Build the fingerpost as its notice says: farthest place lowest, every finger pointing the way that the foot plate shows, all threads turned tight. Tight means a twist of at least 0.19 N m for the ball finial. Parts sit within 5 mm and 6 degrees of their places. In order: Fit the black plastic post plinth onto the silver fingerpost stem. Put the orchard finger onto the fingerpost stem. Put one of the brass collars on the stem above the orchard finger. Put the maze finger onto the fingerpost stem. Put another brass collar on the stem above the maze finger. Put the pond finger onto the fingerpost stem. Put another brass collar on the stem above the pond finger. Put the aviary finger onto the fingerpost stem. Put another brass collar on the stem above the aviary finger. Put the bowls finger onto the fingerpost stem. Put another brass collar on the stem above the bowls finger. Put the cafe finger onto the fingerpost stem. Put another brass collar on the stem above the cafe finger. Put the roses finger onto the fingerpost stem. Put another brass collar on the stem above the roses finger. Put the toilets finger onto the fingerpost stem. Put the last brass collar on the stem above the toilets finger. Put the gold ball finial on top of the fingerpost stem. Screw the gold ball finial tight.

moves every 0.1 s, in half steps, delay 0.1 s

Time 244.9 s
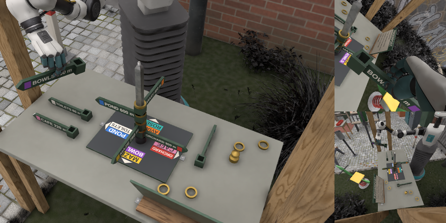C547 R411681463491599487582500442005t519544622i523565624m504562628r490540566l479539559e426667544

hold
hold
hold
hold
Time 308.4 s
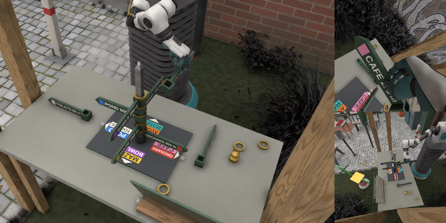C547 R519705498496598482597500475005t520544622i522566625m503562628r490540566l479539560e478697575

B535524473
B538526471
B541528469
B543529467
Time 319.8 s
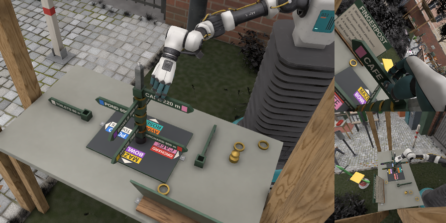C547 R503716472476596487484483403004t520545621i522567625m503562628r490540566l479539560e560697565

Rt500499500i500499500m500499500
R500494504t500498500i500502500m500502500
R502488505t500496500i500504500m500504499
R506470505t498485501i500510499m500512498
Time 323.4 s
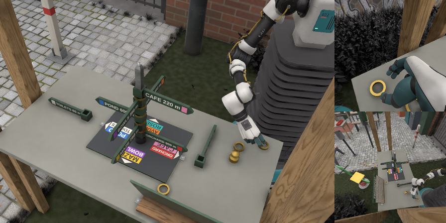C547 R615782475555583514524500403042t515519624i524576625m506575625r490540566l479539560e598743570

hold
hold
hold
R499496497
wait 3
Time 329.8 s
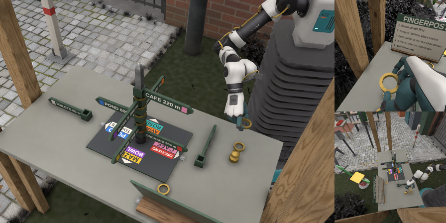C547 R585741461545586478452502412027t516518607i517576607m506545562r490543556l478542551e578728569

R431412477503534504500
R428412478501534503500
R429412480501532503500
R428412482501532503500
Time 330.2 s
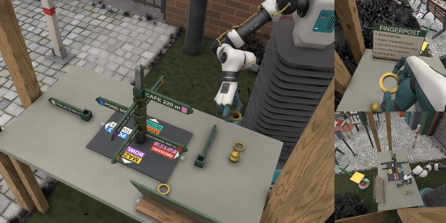C547 R570724456537588469433502426027t516518607i517576607m506545562r490543556l478542551e575721559

R429412485501532503500
R428414488501534503500
R425414494501534503500
R425414498501534503500
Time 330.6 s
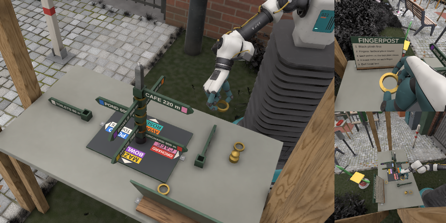C547 R554707453528588462418502443027t516518607i517576607m506545562r490543556l478542551e575715545

R424418505499536502500
R421420510497538501500
R418424517497538501500
R416428525497540501500
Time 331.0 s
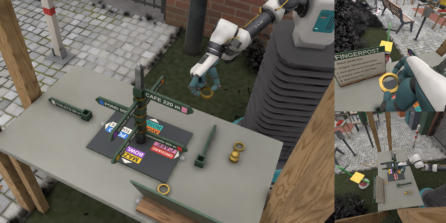C547 R537691454518588456406502466027t516518607i517576607m506545562r490543556l478542551e576705534

R414436533495540502500
R411444539495538502500
R407454543495536502500
R407462547495536502500
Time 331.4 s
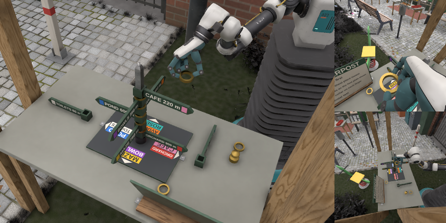C547 R518680460505587450400501492027t516518607i517576607m506545562r490543556l478542551e574695531

R405470551495534502500
R406478554494530504500
R406488554494528504500
R408496555496524504500
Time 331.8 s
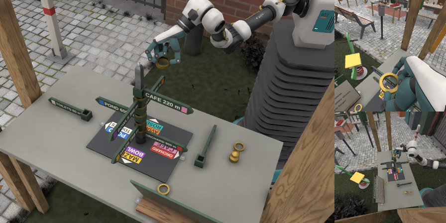C547 R498675470493585447401501514027t516518607i517576607m506545562r490543556l478542551e570688533

R420504547496520503500
R441514538496516503500
R466514523
R487508512499504502500
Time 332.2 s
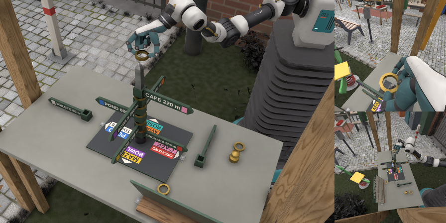C547 R482677478485583446404500527027t516518607i517576607m506545562r490543556l478542551e568685536

R500498504
hold
hold
hold
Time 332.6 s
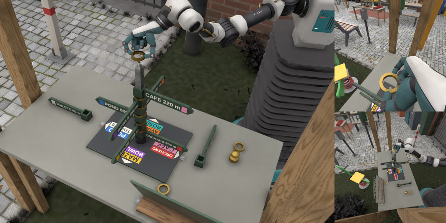C547 R481678479484583446404500528027t516518607i517576607m506545562r490543556l478542551e567685536

hold
R504496504
hold
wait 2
R506512505499500497500
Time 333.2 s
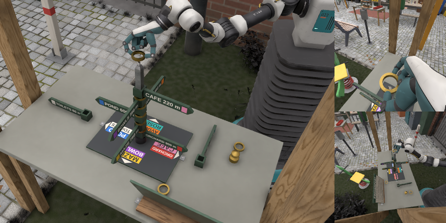C547 R481678479484583446404500528027t516518607i517576607m506545562r490543556l478542551e567686537

R508528506498500495500
R506538505
R504538504
R505538503498500499500
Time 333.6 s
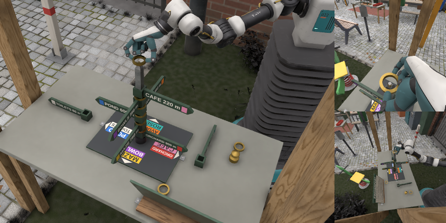C547 R482686480486583446404502528027t516518607i517576607m506545562r490543556l478542551e566691542

R505538503
R503538504
R503542504
R504550502
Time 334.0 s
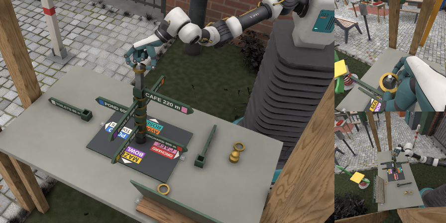C547 R482695479487583445404503528027t516518607i517576607m506545562r490543556l478542551e565695547

R504558502
R503566504
R503566504
R504556504
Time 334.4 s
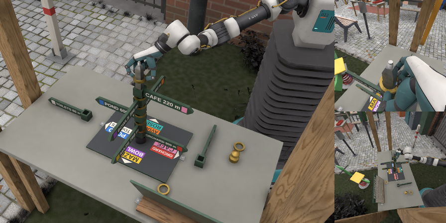C547 R482708479487583445404503528027t516518607i517576607m506545562r490543556l478542551e564701554

R503538504
R503518504t502510497
hold
hold
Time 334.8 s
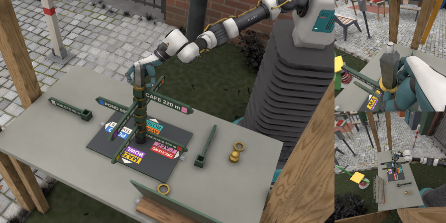C547 R482714480486583445404503528027t517519607i517576607m506545562r490543556l478542551e564703556

hold
Rt500505499i501495499
R504496502t499500500i500499500
Rt499498500i500502500
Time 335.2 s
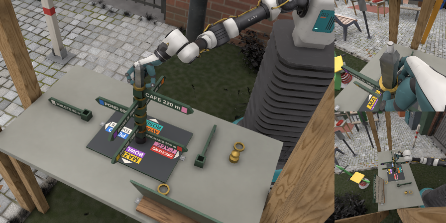C547 R482714480487583445404503528028t517518607i517577608m506545562r490543556l478542551e564703556

Rt499496503i499504504
Rt498493507i499506508m500499503r500499502l500499501
Rt499493507i499505508m500499506r500497503l501498505
Rt498496504i499502503r500498506l500499503
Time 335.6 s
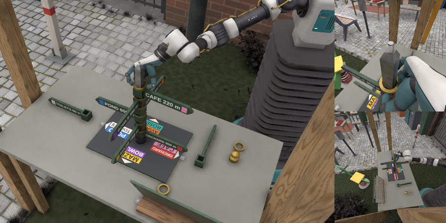C547 R482714480486583445404503528037t515512613i516584615m506544565r490542558l478541553e564703556

Rt498498502m500500506r500499504l501499505
R503498499t498498501m500500506l501499504
R503496499r500500502
R505484507t500498501m500500503r500500502l500499502
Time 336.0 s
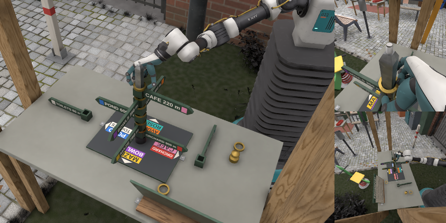C547 R482713480487583445404503528039t513510614i515583615m506544573r490540562l479539558e564703556

R509466518t501499500r500500502l500500502
R527456527504504502500r500500502
R560462528507510499500t501501499r500500502
R589486520511516496500r500500502
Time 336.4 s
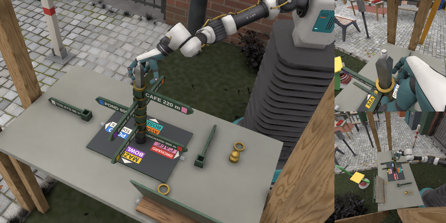C547 R487707484485584448405502531039t514509614i515583615m506544574r490540565l479539560e561700563

R603516504513518496500
R606544493515518496500
R606560486515516496500
R599566485513512497500
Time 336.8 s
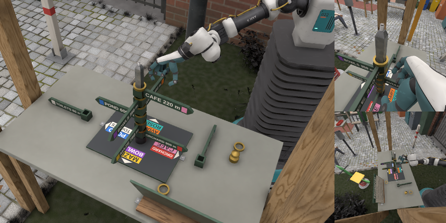C547 R507715484481589458410501543039t515510614i515583615m506544574r490540566l479539560e567710560

R596572487513508497500
R589578488512504499500
R581584489511498501500
R576590491511494501500
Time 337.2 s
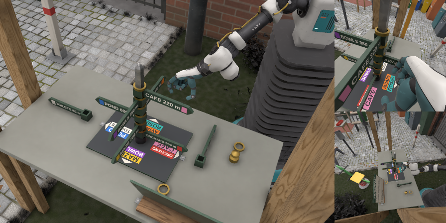C547 R525731481480592466411497545039t515510614i515583615m506544574r490540566l479539560e580725554

R567596495513490502500
R559598498515488501500
R556602499520488501500
R562596493520492501500
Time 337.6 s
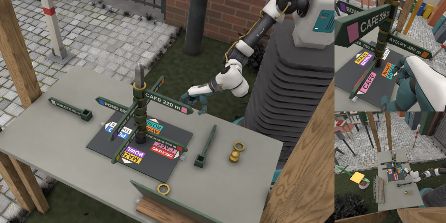C547 R537751480481595474408492538039t515510614i515583615m506544574r490540566l479539560e594737555

R575586484520498501500
R585568473517504502500
R589554466514510503500
R580542466510510503500
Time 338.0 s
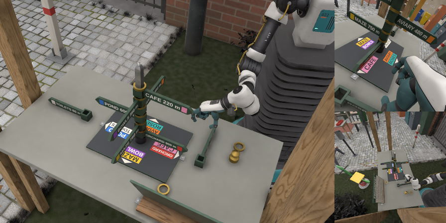C547 R553767476480597487409487538039t515510614i515583615m506544574r490540566l479539560e612743547

R563528473505508503500
R539514484504506502500
R518504496
hold
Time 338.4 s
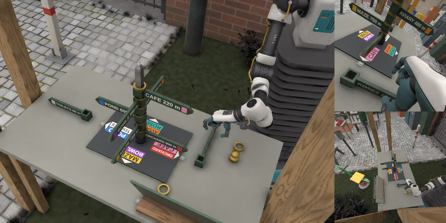C547 R562772472478597491411484542039t515510614i515583615m506544574r490540566l479539560e621743541

hold
R502496501
hold
Rt501498502i501503503m500499504
Rt504492507i503510508m499504522
Rt499485509i504518509m499526543
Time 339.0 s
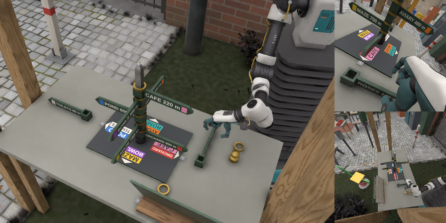C547 R562772472479597491411484542041t515509615i515586617m506543577r490540566l479539560e621743541

Rt498482507i507516506m500552545
Rt498487502i506507502m501552527
Rt501494500i504504500m501538508
Rt501497499m501518500
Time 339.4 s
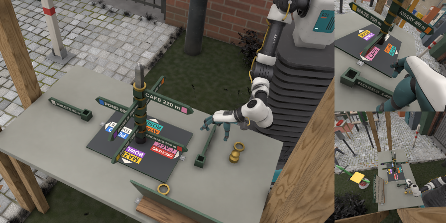C547 R562772472479597491411484542094t515490623i523603625m506594626r490540566l479539560e621743541

Rt500498500
hold
R500504500t500516501i501486501m500489500
R495520497i501484501
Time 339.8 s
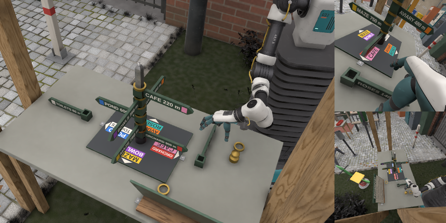C547 R562772472479597491411484542096t515488623i523605624m506606625r490540566l479539560e621743541

R491536496498500499500t500514501i500487501m500488500
R487546496t500512500i500489500m500488500
R487550496t500514500i500488500m500488500
R489548495t500513500i500490500m500488500
